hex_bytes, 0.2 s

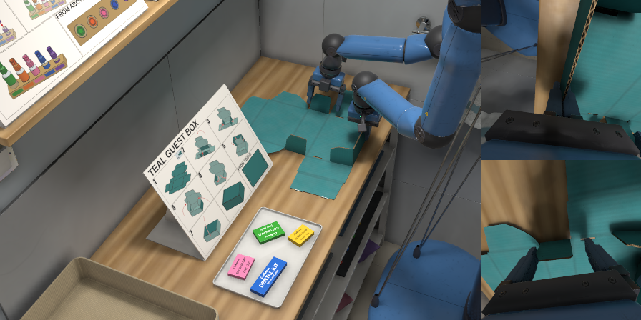R 206 1260 1710, -10 99 5, 91 11 -40, 89. L 316 1272 1550, 9 98 18, -91 0 41, 7. Base. Camera 1309, -4 66 75, 100 6 0

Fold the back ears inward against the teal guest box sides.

80686B7567A480C7FF0F7800800800800800800FFF800800800
